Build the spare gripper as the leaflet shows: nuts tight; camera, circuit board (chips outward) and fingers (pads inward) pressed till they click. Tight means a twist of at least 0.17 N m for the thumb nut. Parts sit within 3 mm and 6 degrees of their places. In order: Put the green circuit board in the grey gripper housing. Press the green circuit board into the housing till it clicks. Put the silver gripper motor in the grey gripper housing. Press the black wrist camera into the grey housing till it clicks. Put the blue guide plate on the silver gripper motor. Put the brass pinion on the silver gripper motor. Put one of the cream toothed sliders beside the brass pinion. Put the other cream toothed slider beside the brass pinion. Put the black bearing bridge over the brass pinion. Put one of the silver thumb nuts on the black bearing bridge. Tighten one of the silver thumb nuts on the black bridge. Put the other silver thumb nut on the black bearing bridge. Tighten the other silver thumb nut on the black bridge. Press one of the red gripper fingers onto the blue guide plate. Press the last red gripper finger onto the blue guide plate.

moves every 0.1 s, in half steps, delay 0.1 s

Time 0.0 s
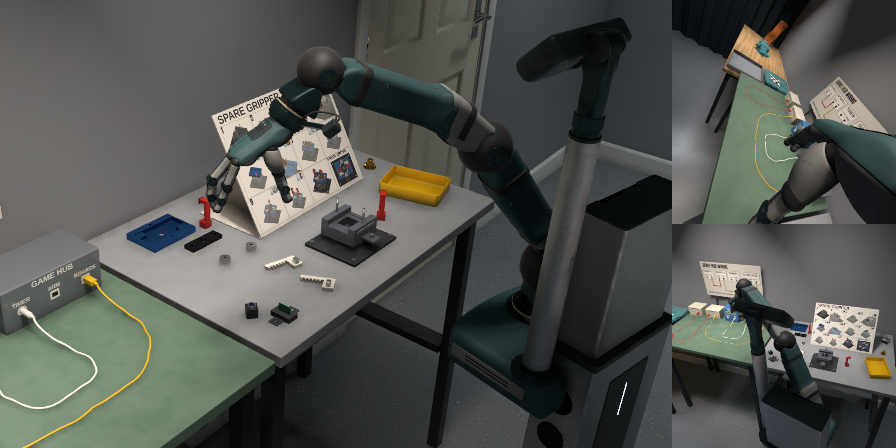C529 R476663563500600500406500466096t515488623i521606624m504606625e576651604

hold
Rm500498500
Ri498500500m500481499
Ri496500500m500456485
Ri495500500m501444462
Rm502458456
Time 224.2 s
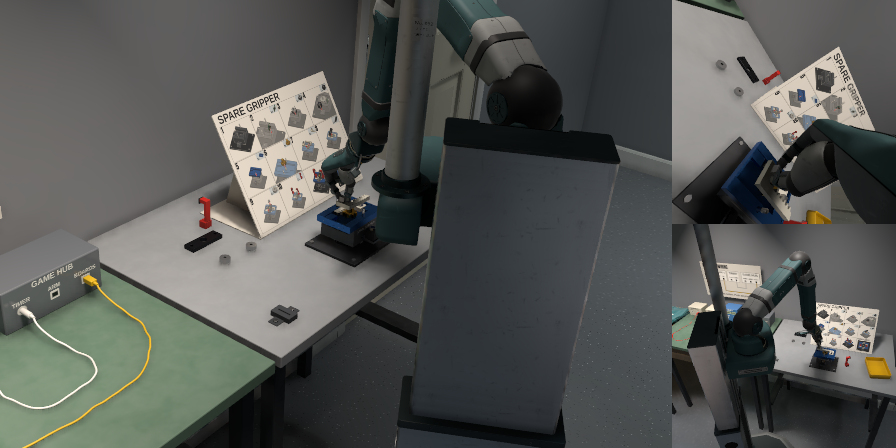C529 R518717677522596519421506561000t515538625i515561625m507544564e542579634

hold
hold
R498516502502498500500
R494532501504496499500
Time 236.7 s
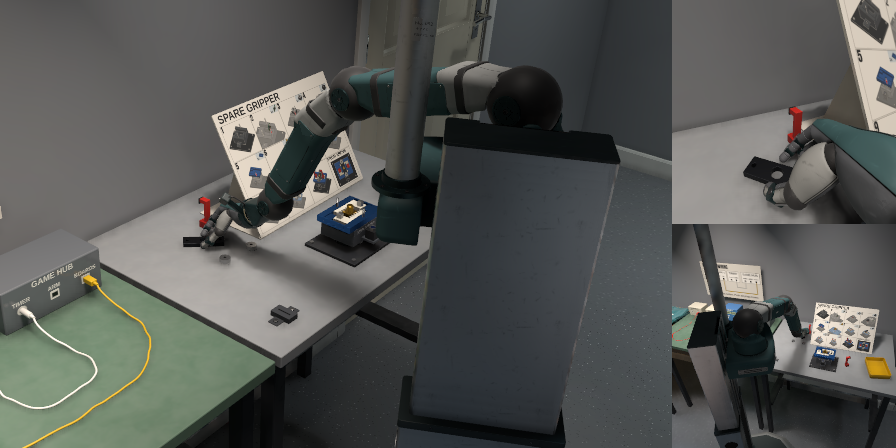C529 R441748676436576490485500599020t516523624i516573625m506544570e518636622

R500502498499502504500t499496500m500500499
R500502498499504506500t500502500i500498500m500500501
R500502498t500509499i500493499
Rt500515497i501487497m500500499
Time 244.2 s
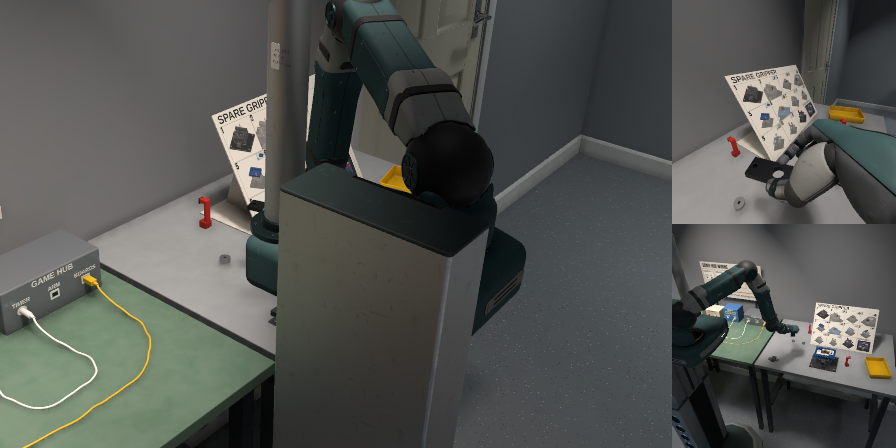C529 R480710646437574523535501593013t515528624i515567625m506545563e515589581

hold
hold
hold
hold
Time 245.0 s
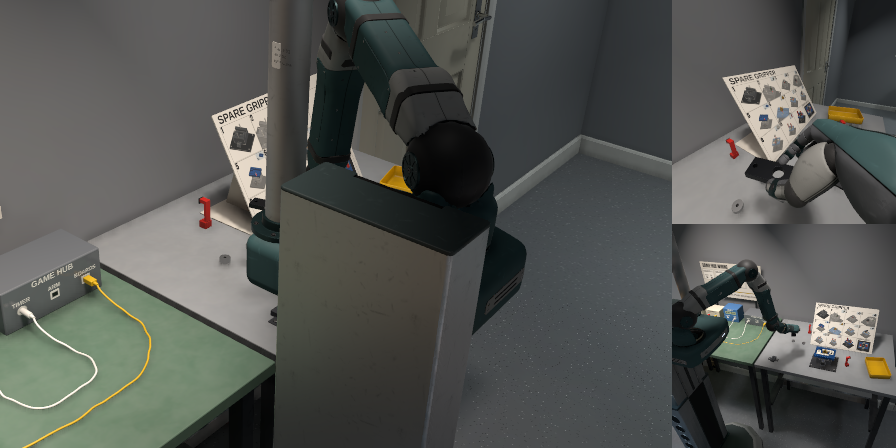C529 R481707648437574524537501593013t515528624i515567625m506545563e516588581

R571486562502514498500
R580498573502516498500
R583504576500516498500
R584510574502516498500
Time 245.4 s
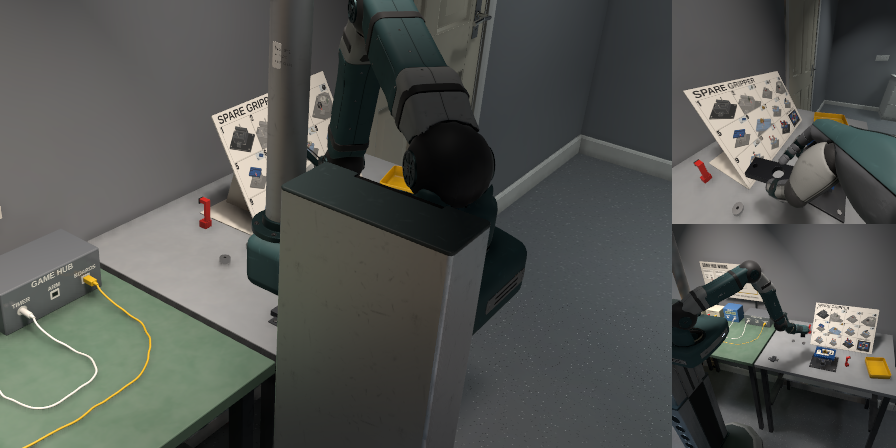C529 R495705661441574531545499589013t515528624i515567625m506545563e523587583

R584516572502516498500
R584524572502514498500
R582526569502514498500
R573528562502512498500
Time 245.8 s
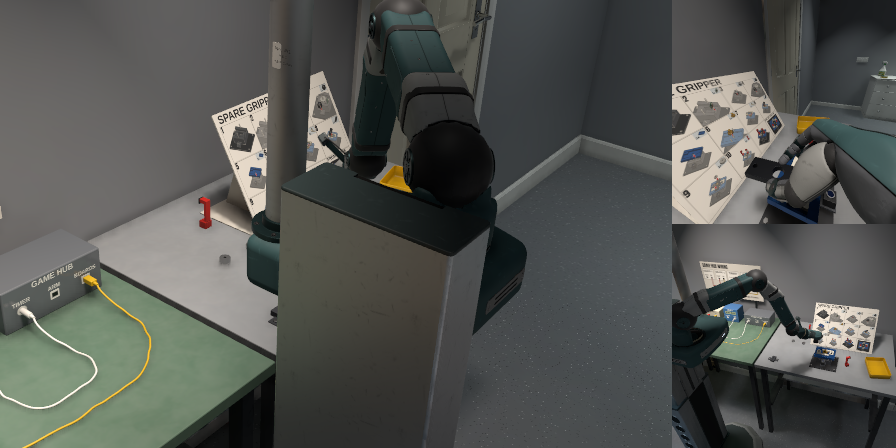C529 R512709677445575537554498584013t515528624i515567625m506545563e532595587

R563530550502510498500
R542534533
R522536516
R512524504
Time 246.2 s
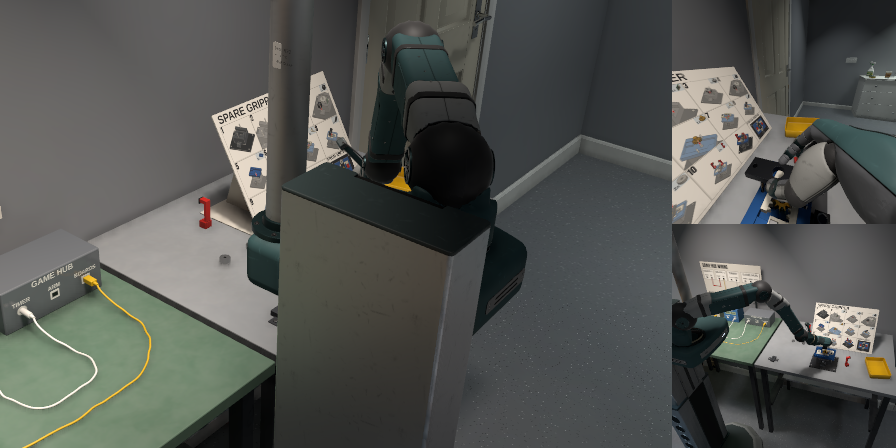C529 R522716686448575541559497581013t515528624i515567625m506545563e538605590

hold
R504498499500500500500
hold
R500500500
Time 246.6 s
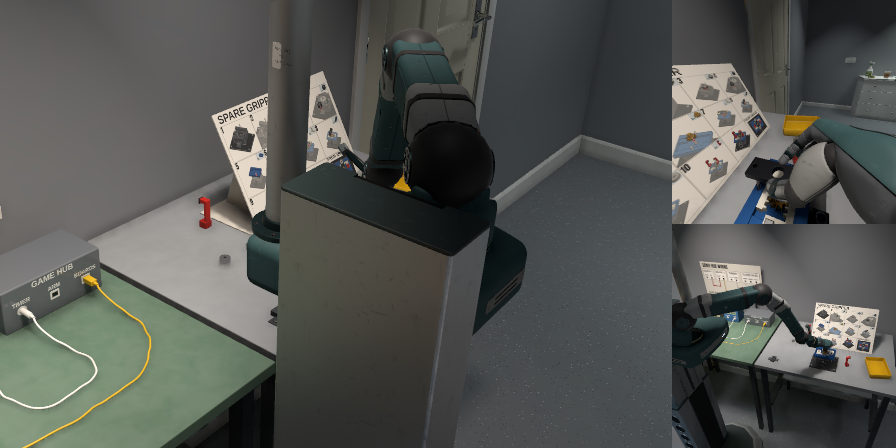C529 R523718686448575541559497580013t515528624i515567625m506545563e538609591

hold
hold
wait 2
R501508496498502502500
R501516494493504505500
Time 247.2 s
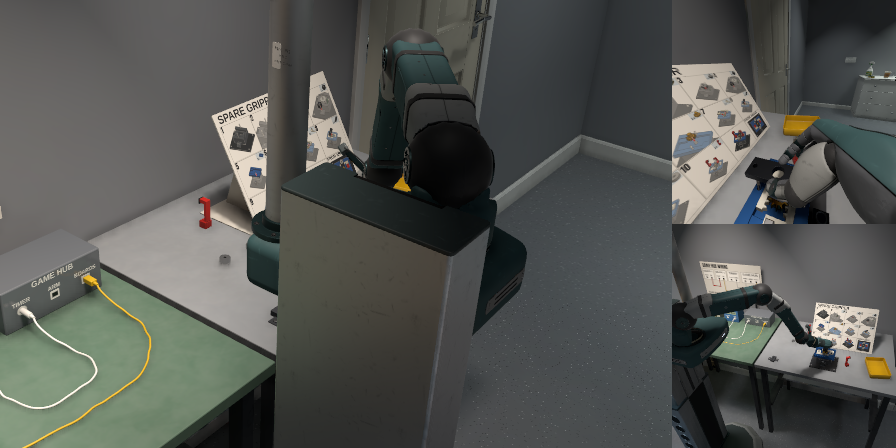C529 R523718686448575541559497580013t515528624i515567625m506545563e538609591

R501518494
R500516498
R500516498
R500516498
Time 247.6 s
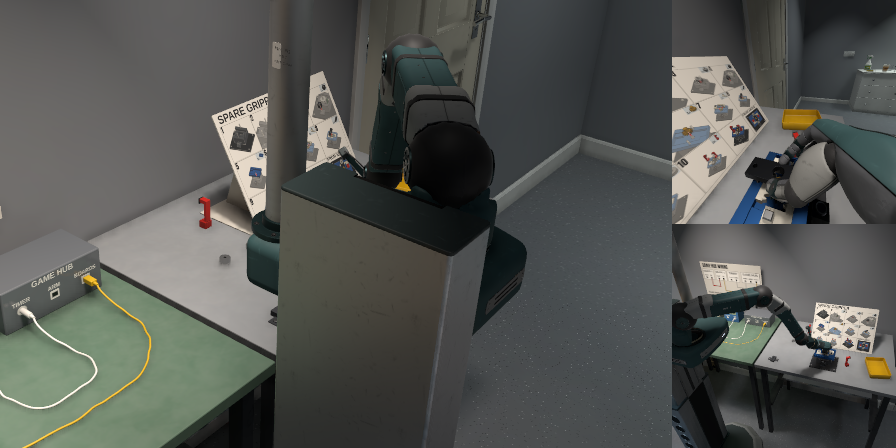C529 R523722685447575540561501579013t515528624i515567625m506545563e538611591

hold
hold
R500500500
hold
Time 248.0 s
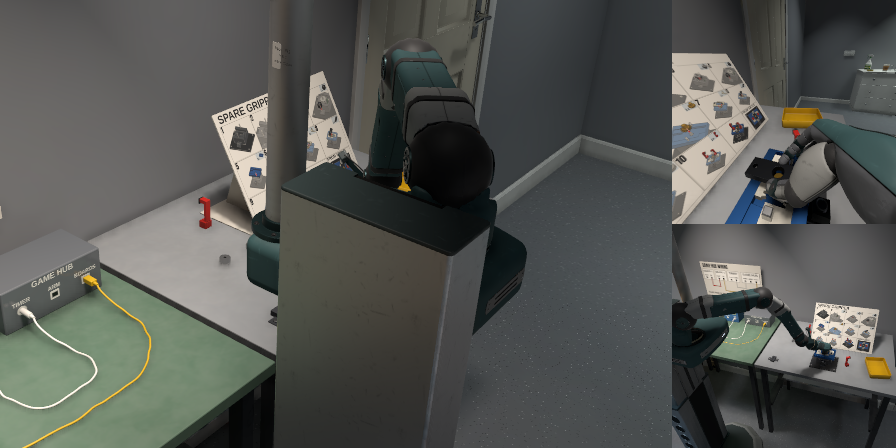C529 R523723685447575540561501579013t515528624i515567625m506545563e538613591

R500502500
R500508498
R500516498
R500522500
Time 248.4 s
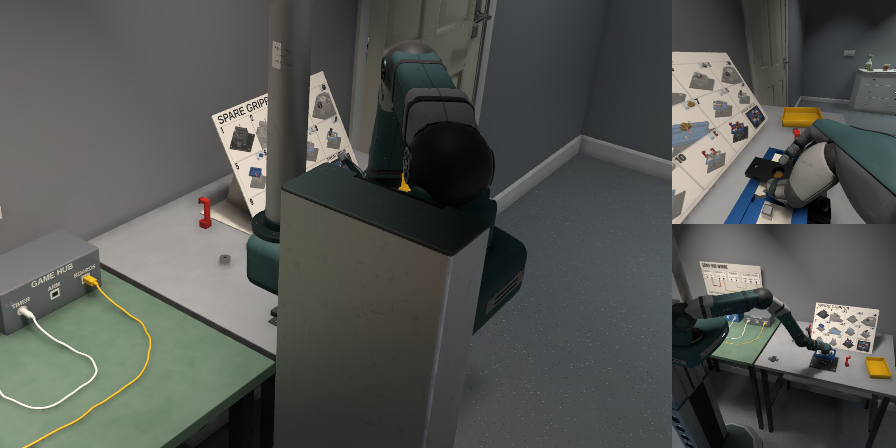C529 R523725685447575540561501579013t515528624i515567625m506545563e538614591

R500520500
R500512498
hold
hold
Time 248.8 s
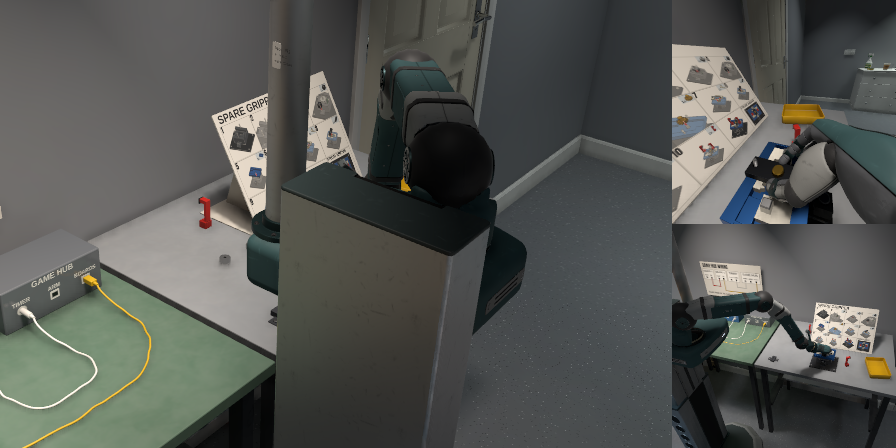C529 R523728685447575540561501579013t515528624i515568625m506545563e538617591

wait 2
Rt500511497i502489497
Rt500504499i501496499
R500498500t500499500i500501500
Rt500497500i500503500
hold
Ri500501500
Rt500498500m500499502
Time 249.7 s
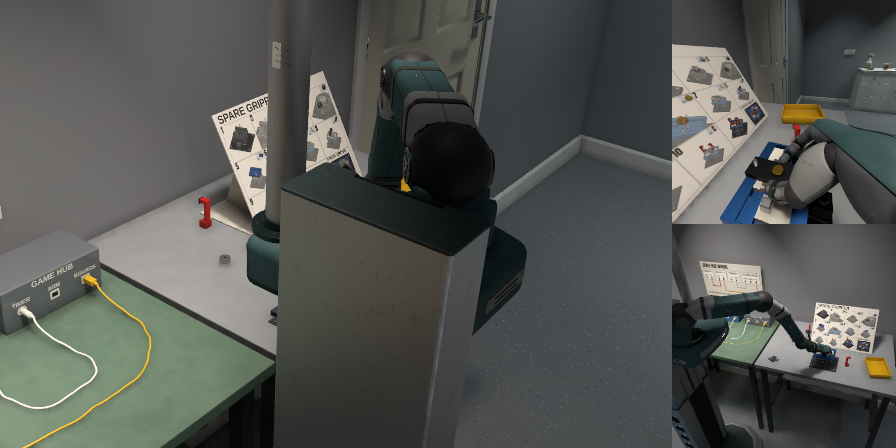C529 R523728685447575540561501579018t515525624i515571625m506545563e538617591

Rt500497500m500499506
R500496500
R500486500t500498501i500501501m500500506
R500472500m500500506
R500466498m500500505
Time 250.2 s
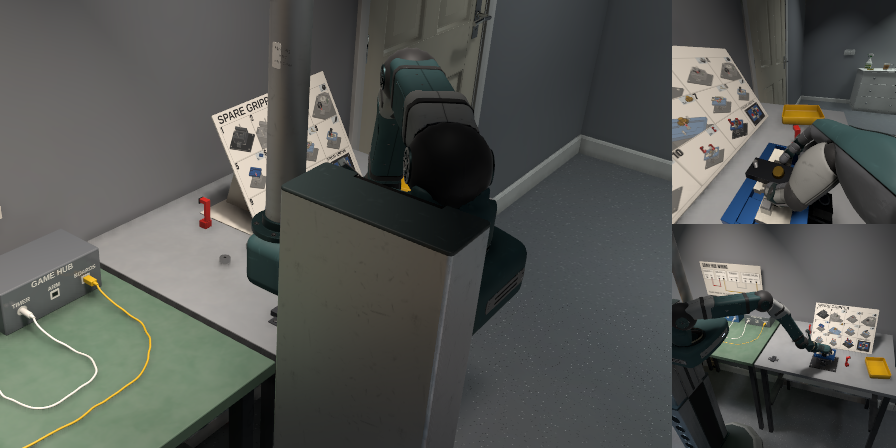C529 R523727685447575540561501579020t515523624i515571625m506544569e538616591

R500466498
R500480498m500500502
R500492500
R500500500
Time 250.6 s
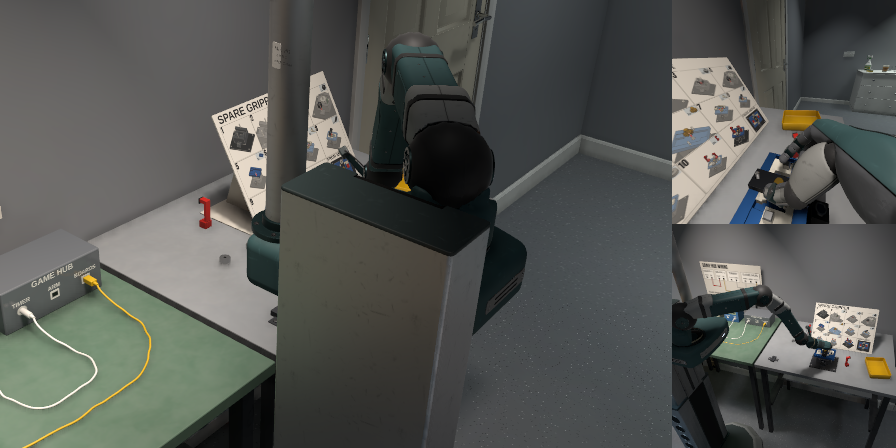C529 R523721685447575540561500579021t515522625i515572626m506544574e538610591

hold
hold
hold
R490482497499494494500
R477466492498486488500t500499500
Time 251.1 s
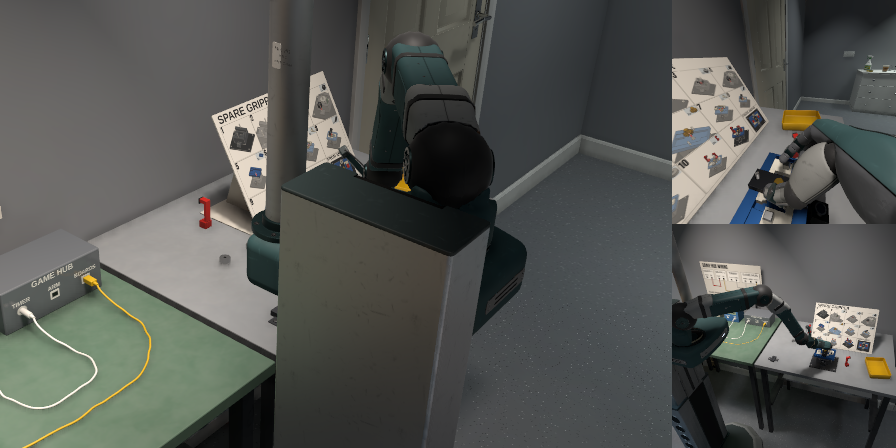C529 R523720685447575540561500580021t515522625i515572626m506543574e538610591

R462468486499480482500
R452484481499474478500i500501500
R446494482498472475500
R444496481497472477500t500499500
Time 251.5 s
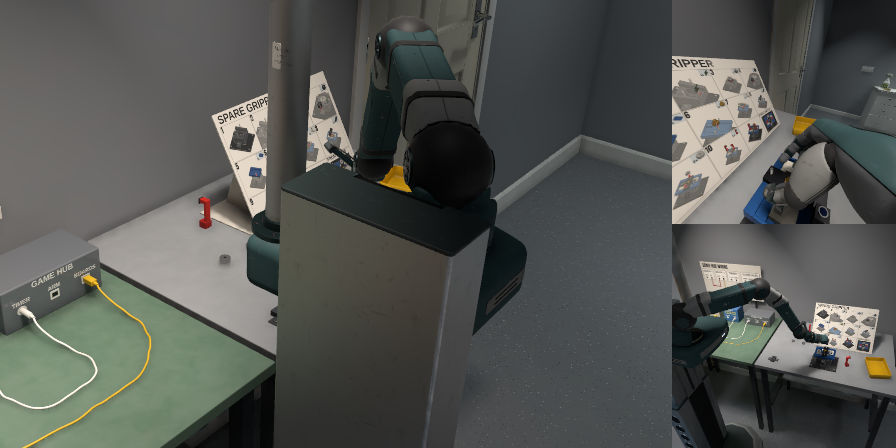C529 R515715682453583531547493588022t515521625i515573626m506543574e535603590

R443498479499472478500
R443498479499472478500
R443498479499470478500
R444500479499470478500t500499500
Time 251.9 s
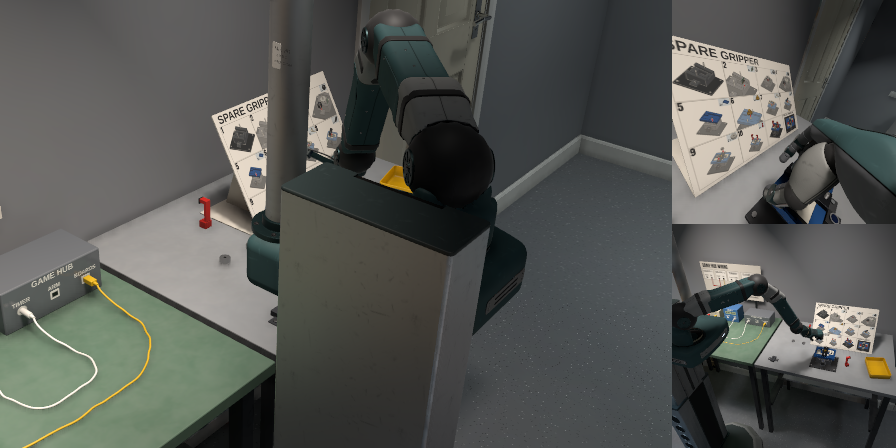C529 R504715677462590522527488596023t515521625i515573626m506543574e529601588

R444500479501470478500
R444500479501470478500
R444504479501470478500
R444506479501470478500i500501500
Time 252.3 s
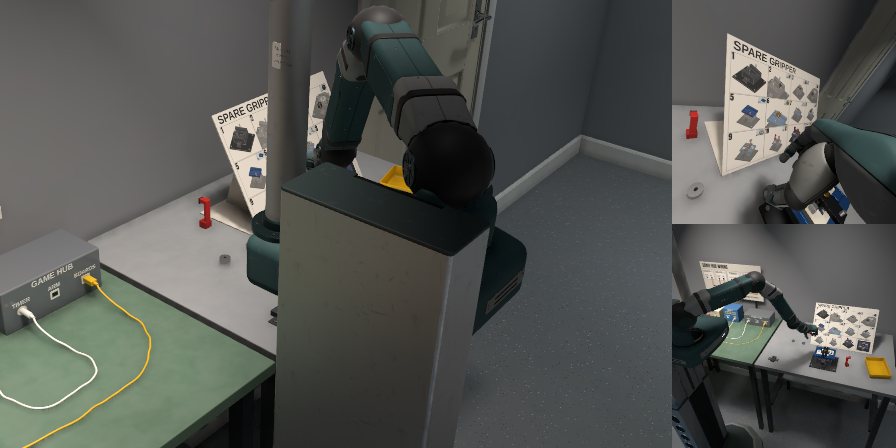C529 R493716673474595516503484599023t515520625i515573626m506544574e524599587

R448512480501470478500
R448516480501470478500
R448520480503470480500
R448522480503470480500
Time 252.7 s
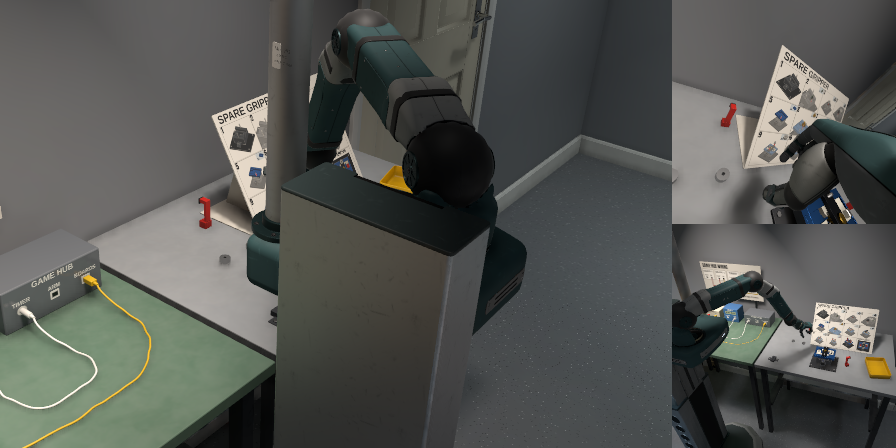C529 R483719669486598513479485597024t515520625i515574626m506544574e518601585

R450522480503470480500
R450524480503470480500
R451526478505470481500
R451524478505470481500
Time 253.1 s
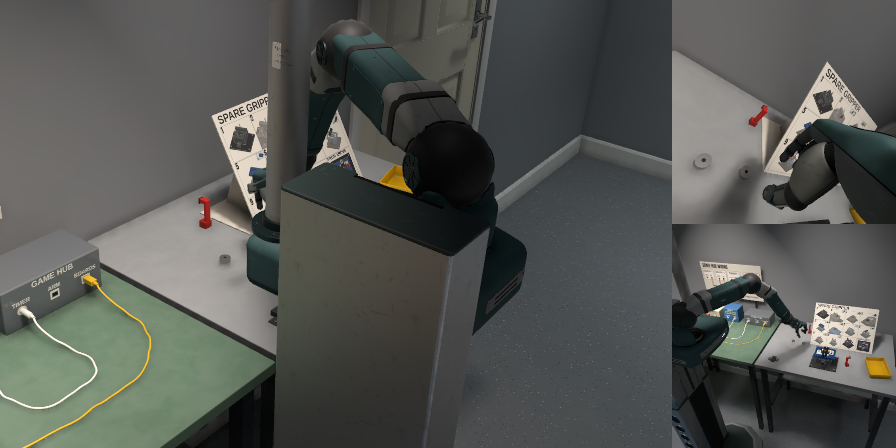C529 R473724665498599514457487589024t515520625i515574626m506544574e512605584

R451526478505470481500
R450524480505470481500
R451526478505468481500
R453526479505468481500
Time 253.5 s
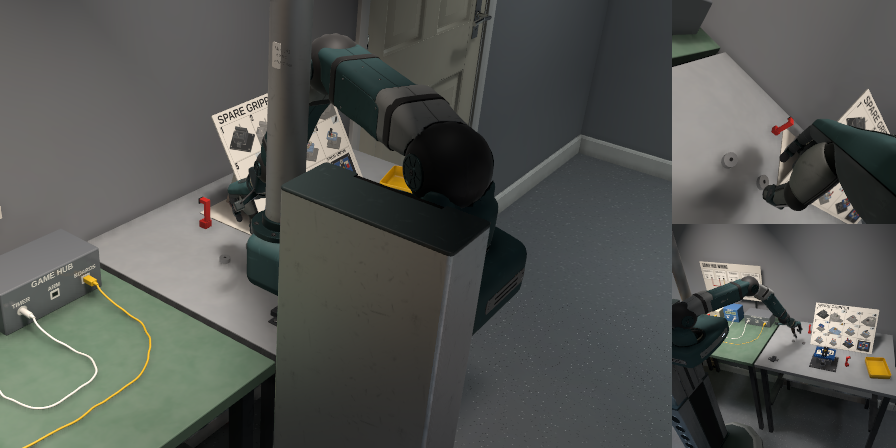C529 R464729661509598518436492577024t515520625i515574626m506544574e506610582

R453530479505470481500
R455532479507470483500
R464538482506478487500
R477542488503486492500
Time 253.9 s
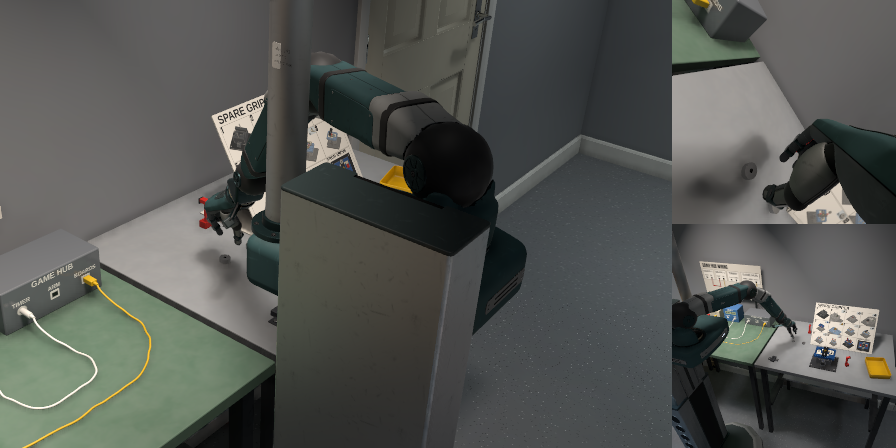C529 R455736657518595525421499561024t515520625i515574626m506544574e501617579

R491528495
R496510497
hold
hold
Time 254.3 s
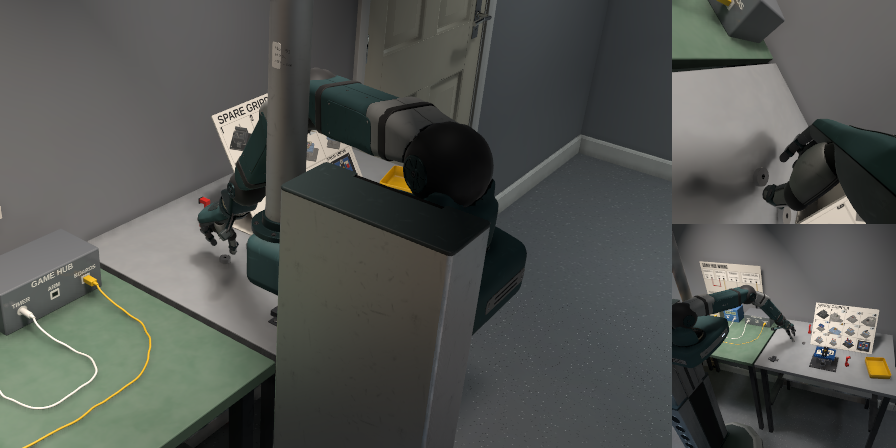C529 R453740656519595527418500557024t515520625i515574626m506544574e500623578

hold
hold
hold
R507518497
R511534496
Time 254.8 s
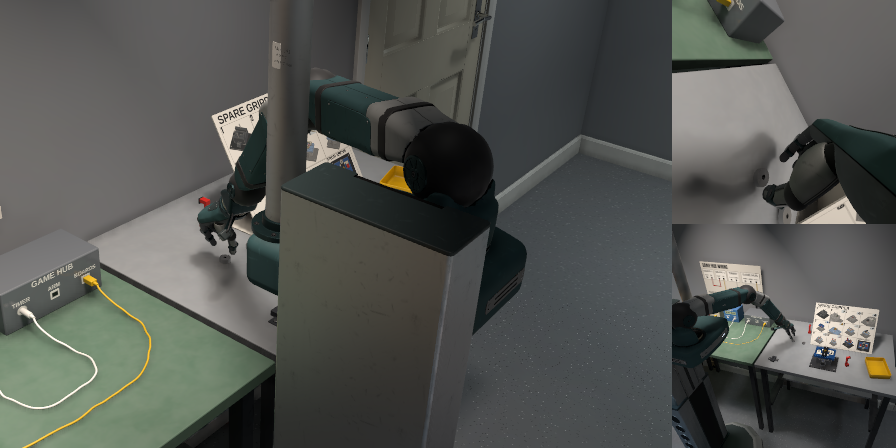C529 R453740656518595527418500558024t515520625i515574626m506544574e500623578

R509538495
R502528498
R500518498
hold
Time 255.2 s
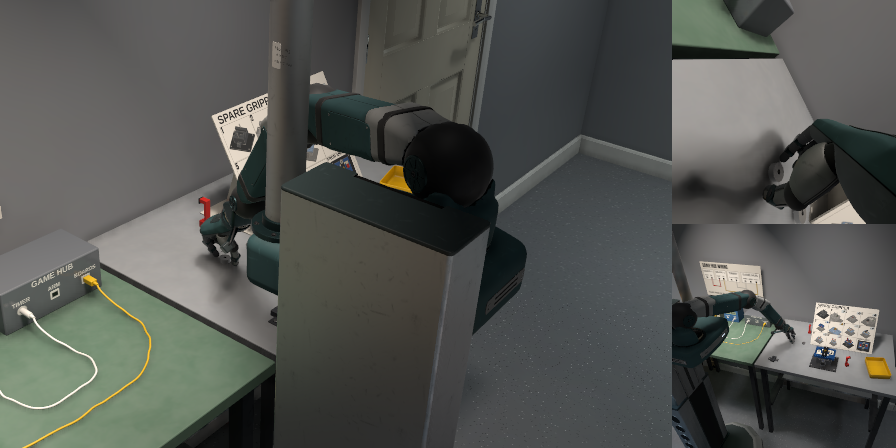C529 R454747655519595527418500558024t515520625i515574626m506544574e500630578

hold
Rt500506500i500493500
hold
Ri500492500
Rt500505500i500492499
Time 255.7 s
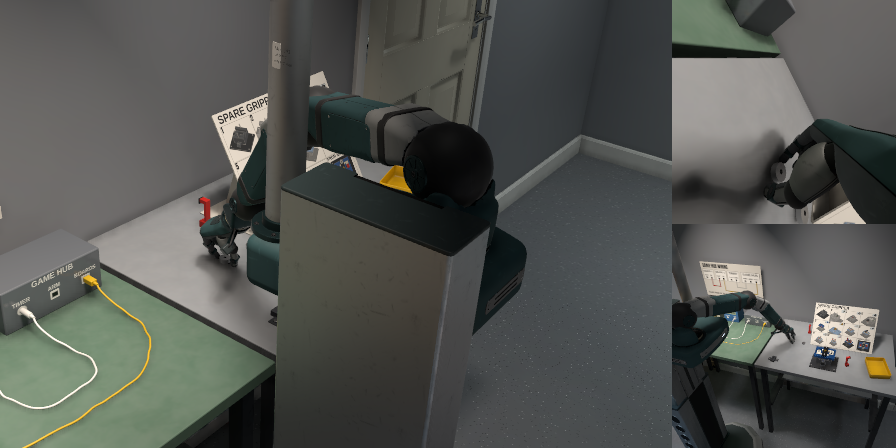C529 R454748655519595527418500558018t515524625i515570626m506544574e500630578

Rt500505500i500492499
Ri501492500
Rt501502499i501498499
Rt501506498i501494498m500500499
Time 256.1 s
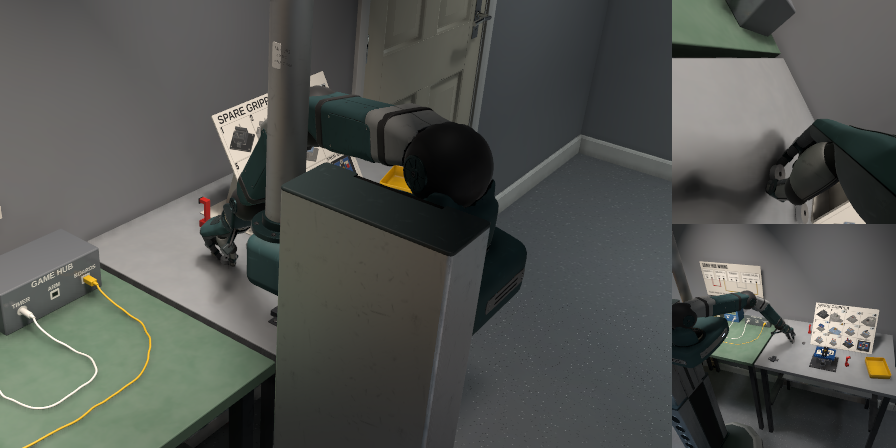C529 R454748655519595527418500558011t515527625i515563626m506544574e500630578

Rt501511497i501490496m500500497
Rt501507498i501494498
Rt501505499i501496499m500500497
Rm500500497
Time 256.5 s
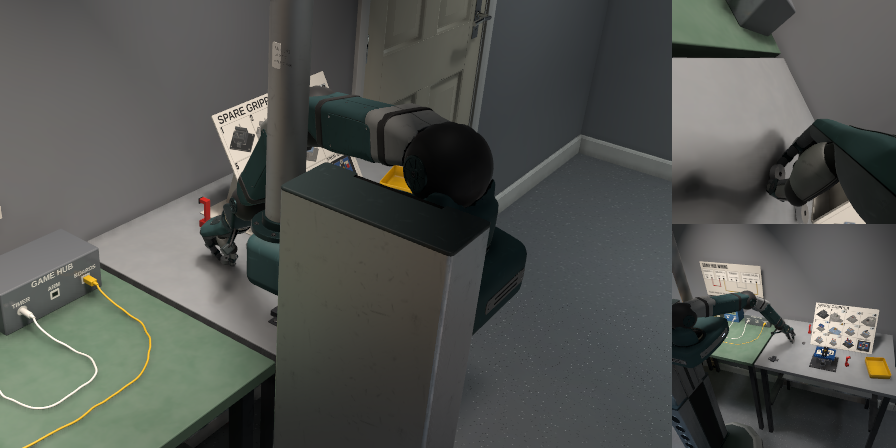C529 R454748655519595527418500558010t515528624i515562625m507544572e500631578

R500496500i500496499m500500497
R500486502m500500497
R500476502
R502470500m500500497
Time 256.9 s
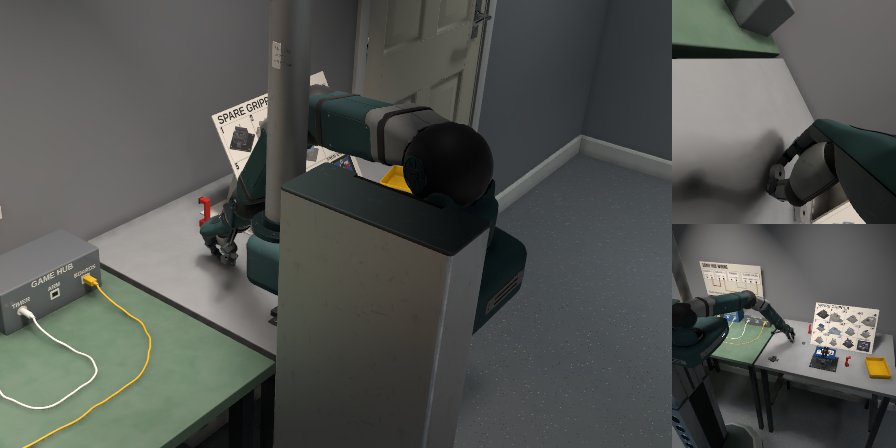C529 R454747655519595527418500558011t515528624i515563625m507544569e500629578

R502470498
R500480498
R500492500
hold
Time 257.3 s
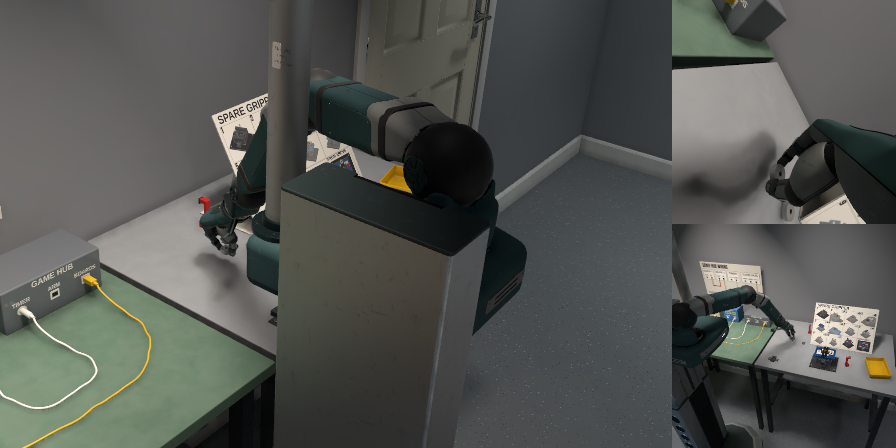C529 R454741655519594527418499558011t515528624i515563625m507544566e500623578

hold
hold
hold
R500470500
R500442500
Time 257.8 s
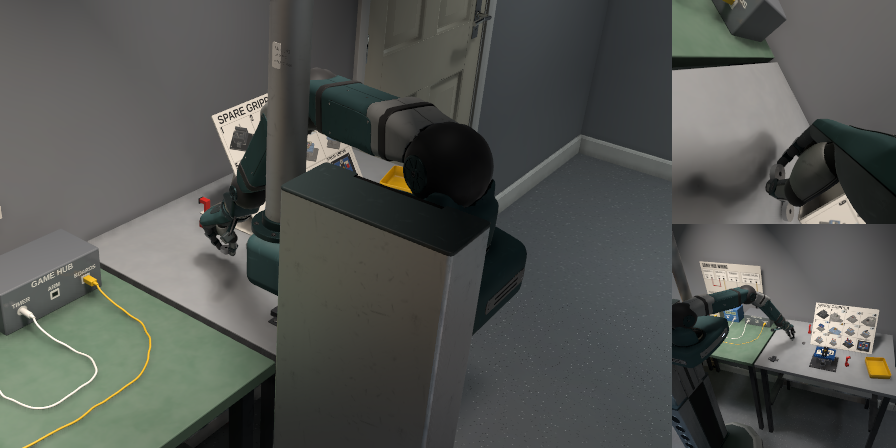C529 R454741655519595527418500558011t515528624i515563625m507544566e500623578

R500426500t501506499i501495499
R502432498
R502456500
R502484500t500505499
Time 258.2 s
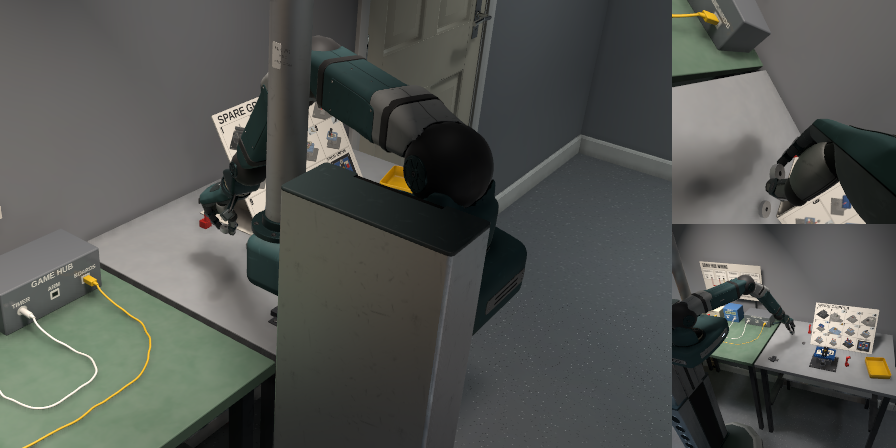C529 R454727655518594527418499558010t515528624i516563625m507544566e500610578

hold
R500500500
R500500500
R500508500e500510500
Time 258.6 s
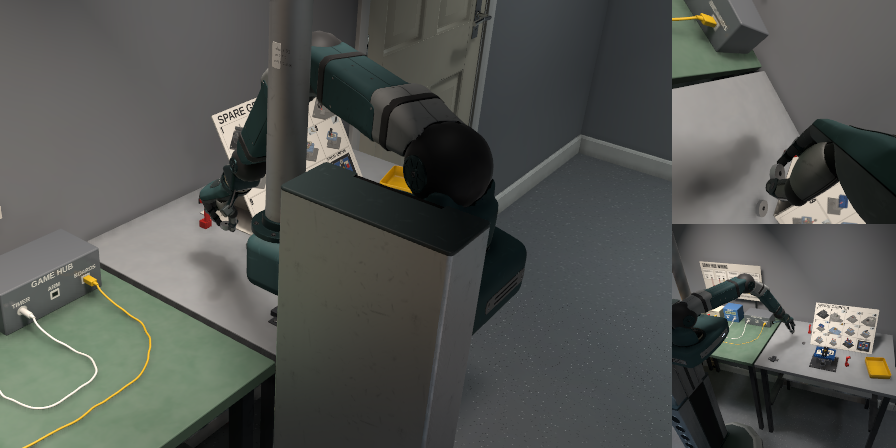C529 R454726655519595527418500558010t515528624i516563625m507544566e500608578

R500524500e500524500
R500542500e500540500
R500548500e500548500
R500548500e500548500
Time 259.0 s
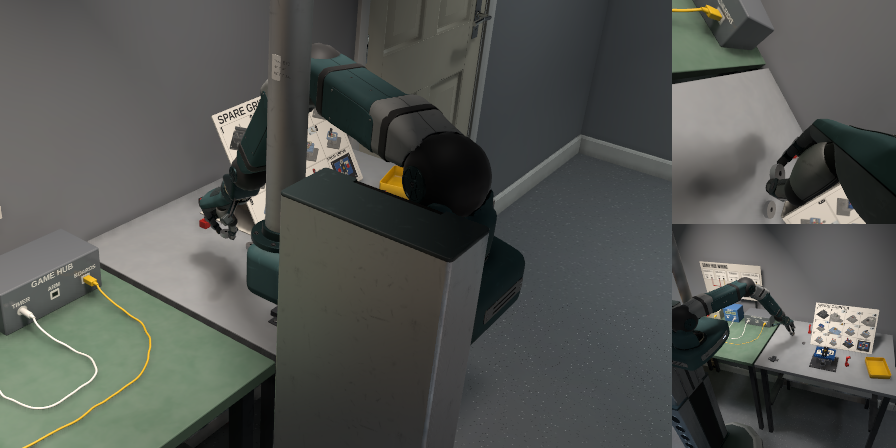C529 R454733655519595527418500558010t515528624i516563625m507544566e500613578

R500542500e500544500
R500542500e500542500
R502538500e500538500
R502532500e500534500
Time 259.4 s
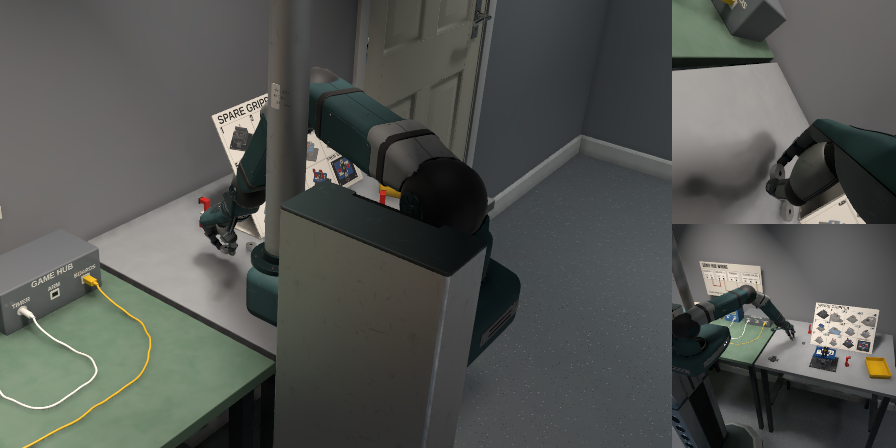C529 R454742655519595527418500558010t515528624i516563625m507544566e500623578

R500528498e502530500
R500516498
hold
hold
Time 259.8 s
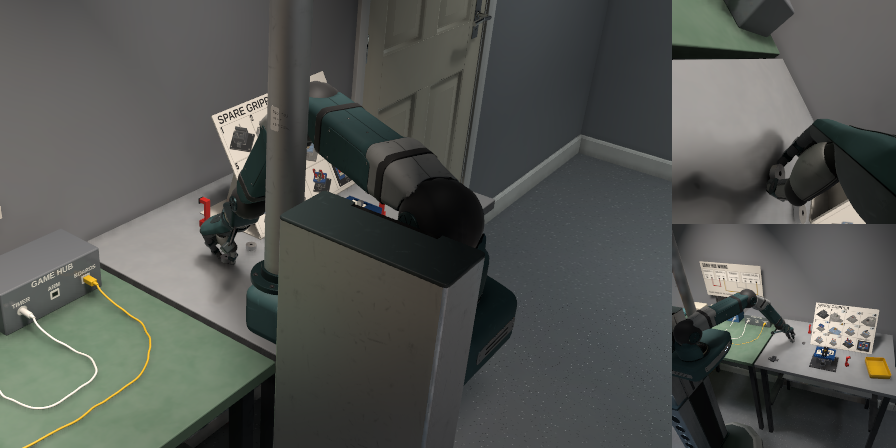C529 R454747655519594527418500558010t515528624i516563625m507544566e500629578

hold
hold
R500472500
R504442503500502500500
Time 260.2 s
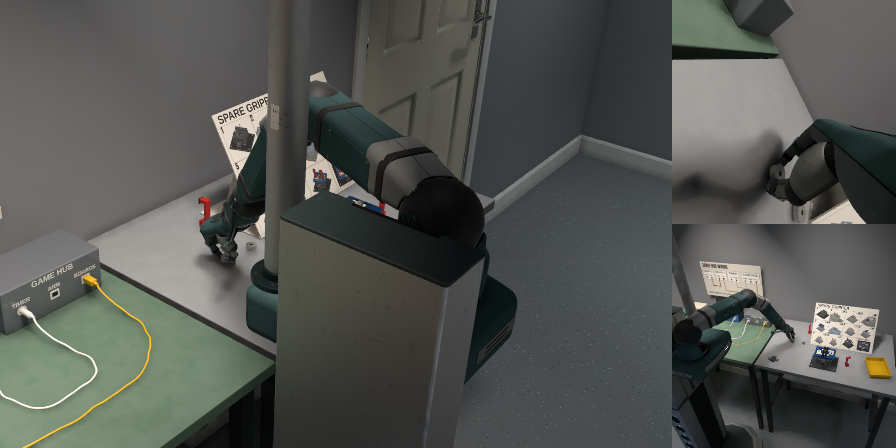C529 R454747655519595527418500558010t515528624i516563625m507544566e500629578

R524422514500504500500t501505499
R546422527500508500500
R565428540498512500500
R576440548498514498500
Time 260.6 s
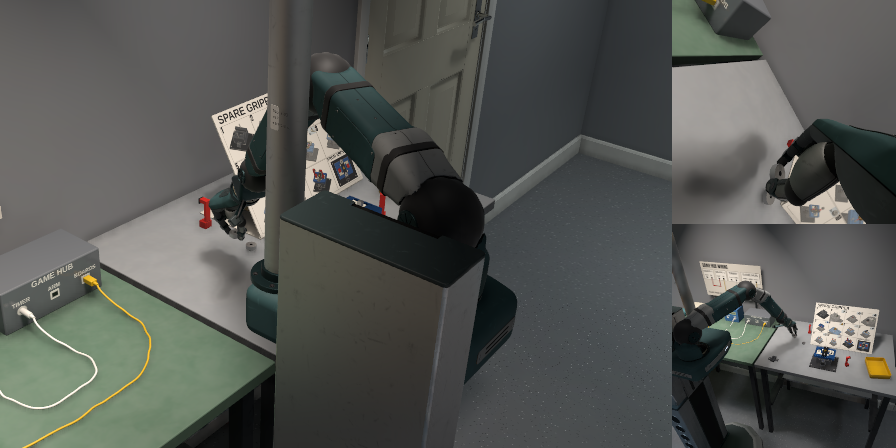C529 R460731659520594526421499561010t515528624i516563625m507544566e503617578

R582444549500514498500
R585446552500514498500
R587452552500516500500
R591462554500516500500
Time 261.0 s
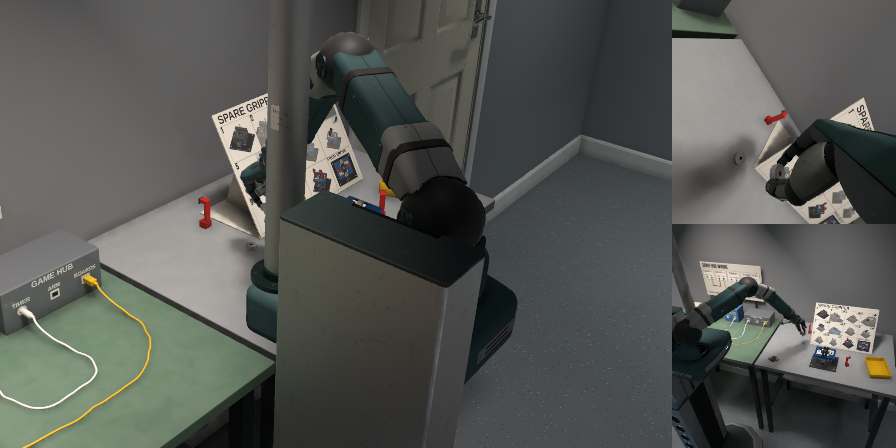C529 R477720669523594524428500569010t515528624i516563625m507544566e512609580

R592474557500516498500
R594486557500516498500
R594496557500516498500
R595500555500514498500
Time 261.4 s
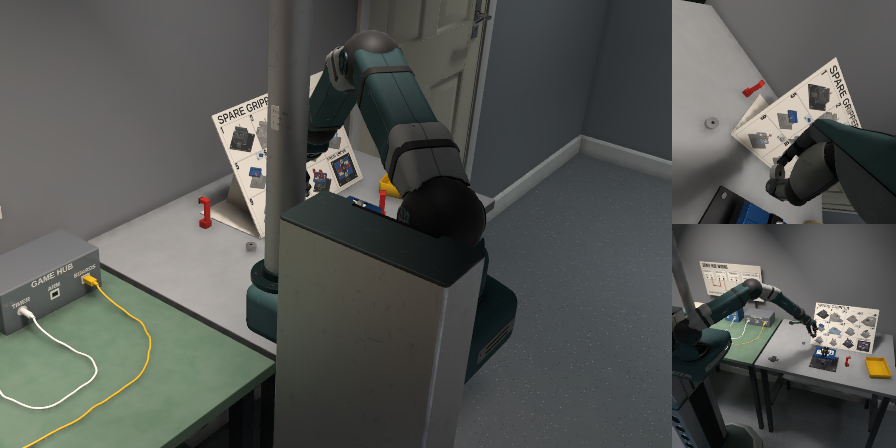C529 R496715681526594521436501577010t515528624i516563625m507544566e521608583

R585504550500514498500
R571508541502512500500t501507498i500493498
R546520527t502508498i501492498m500501498
R526528514t501507498i501493498
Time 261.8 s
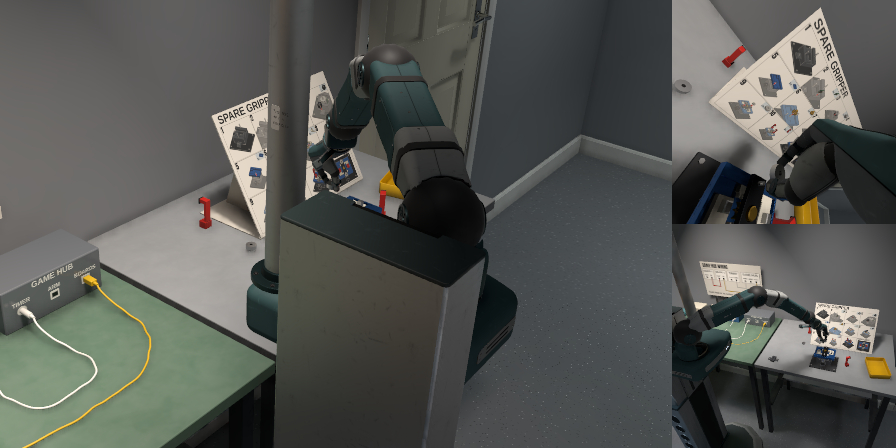C529 R510716689528594518443501582010t515528624i515563625m507544566e529614587

R510522503500500500500t501505499i501495499
R504508501t500504499m500500501
hold
R502500500500500500500
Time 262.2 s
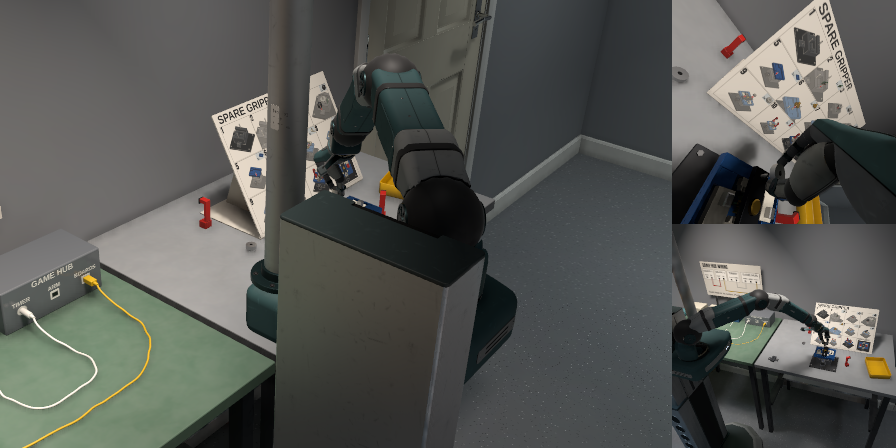C529 R513720691528594518444501583011t516528624i516563626m507545565e530619588

R500500500
hold
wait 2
R503506496502500500500
R503512494504502501500
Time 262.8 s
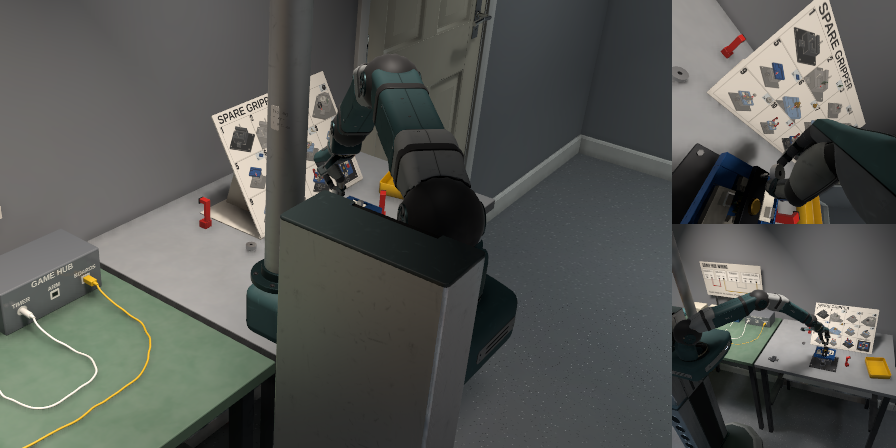C529 R513720691528594518444501583011t515528624i516563626m507545565e530619588

R501514496
R500514498
R500508500500500500500
hold
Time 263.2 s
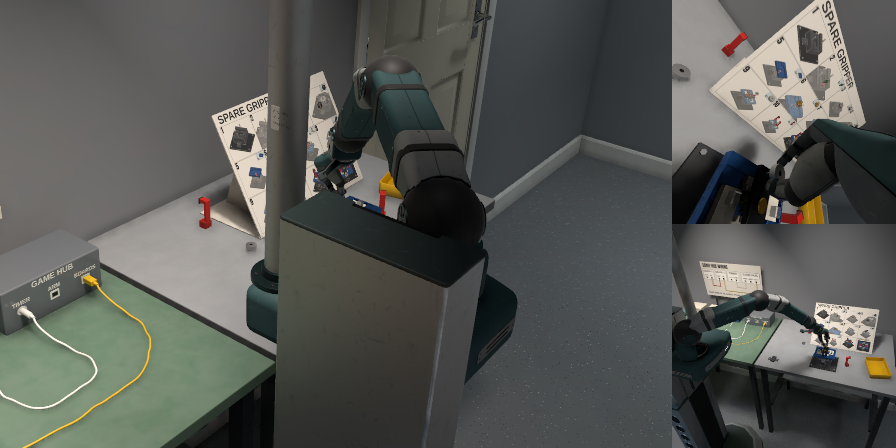C529 R514723691528594520444499583011t515528624i516563626m507545565e530620588

R500502498t501506499
Rt500505499
Rm500500501
R500506500
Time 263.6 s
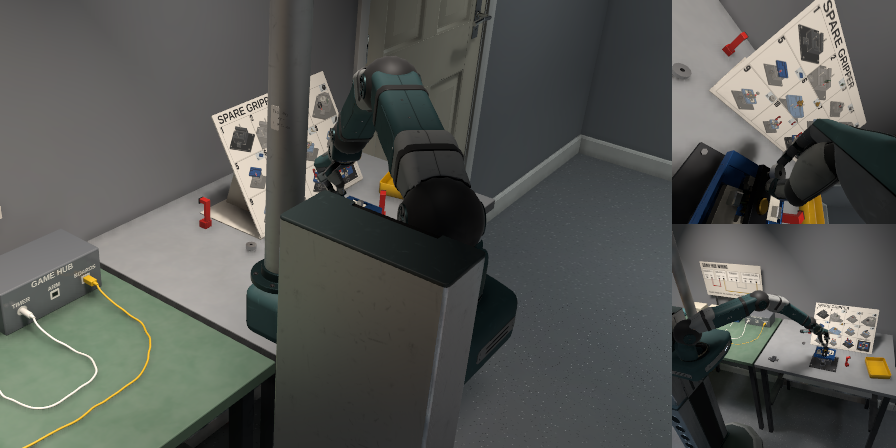C529 R514723691528594520444499583011t515528624i516563626m507545565e530620588

R502510500500502502500t501505499
R502508502495512509500
R503504505489522517500t501506499i500493498m500500499
R503500505489528521500t501505499i500494498
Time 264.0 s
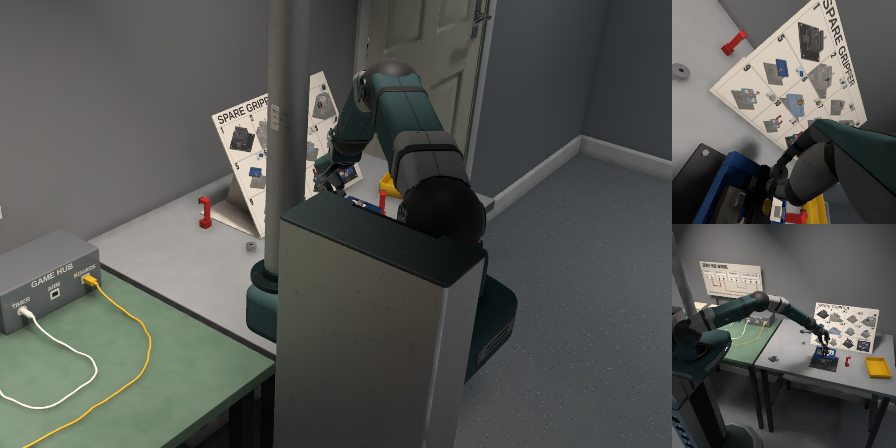C529 R514724691526595517447499585010t515528624i516563626m507545566e530621589

R504498503488530523500t501504499i501495498
R504498503490532523500t500504499
R504498503493532521500m500500501
R504500503495530521500i500497500
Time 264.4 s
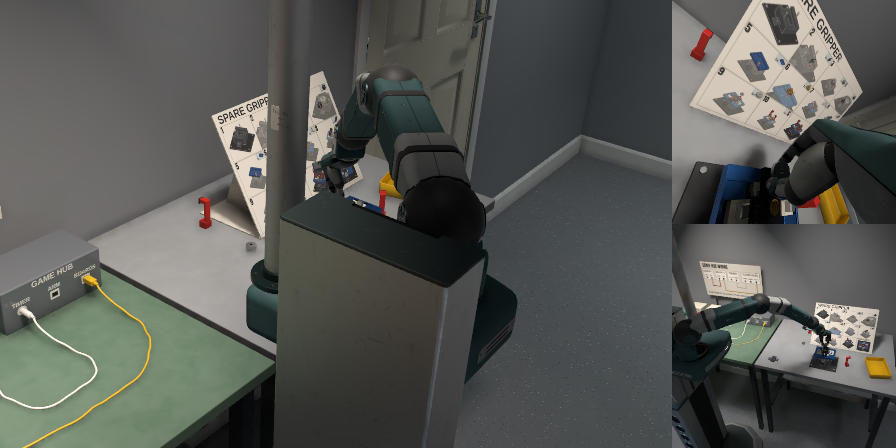C529 R514724691513599505467500594008t516530624i516560624m507545565e531624589

R506498503497530522500
R506498501497532522500
R506498501498532524500
R504500501499532522500
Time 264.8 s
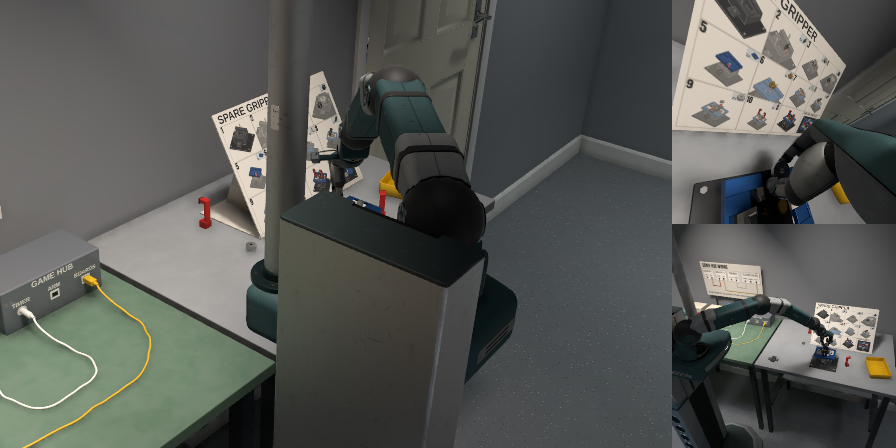C529 R514724691498600500489500599008t515530624i515561625m507544566e533624589

R504500501501530522500
R506500499503530523500
R506500499503530523500
R505502497504530525500
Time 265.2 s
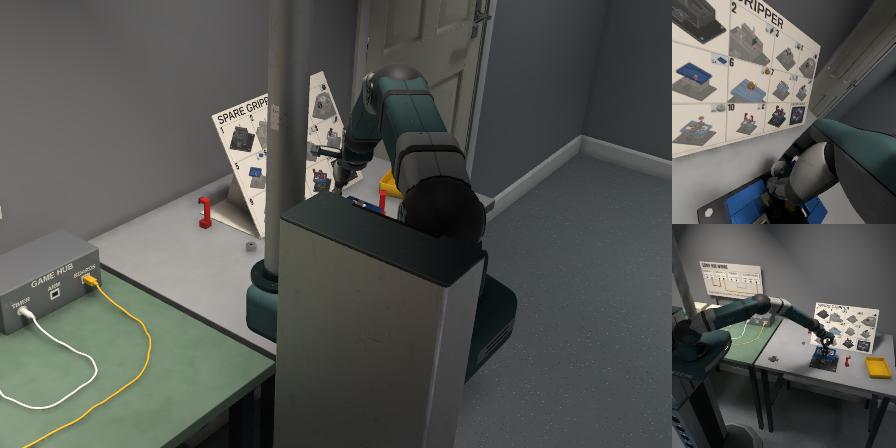C529 R514724691482598503511499599008t515530624i515561625m507544566e534622589

R505502497506530525500
R505502497507528523500
R505502497509526524500
R505502497510526526500
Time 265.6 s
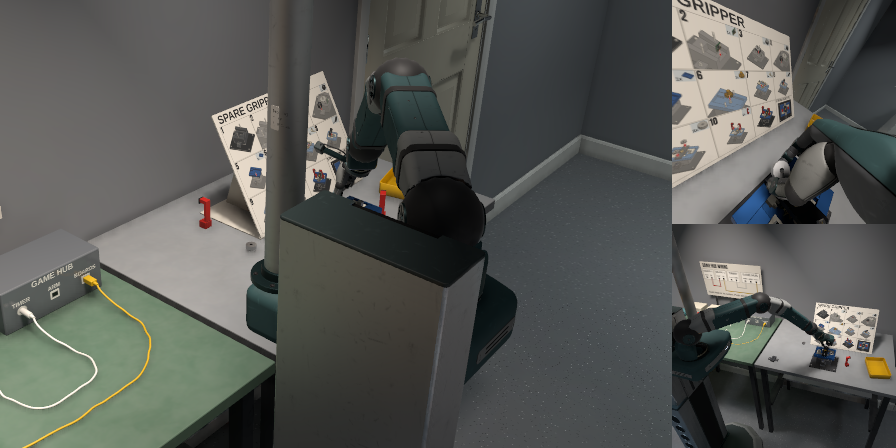C529 R515724691466593512532500595008t515530624i515561625m507544566e534620589

R505502497512526526500
R505504497514524526500
R505504497514522526500i501495499
R503504494516520527500
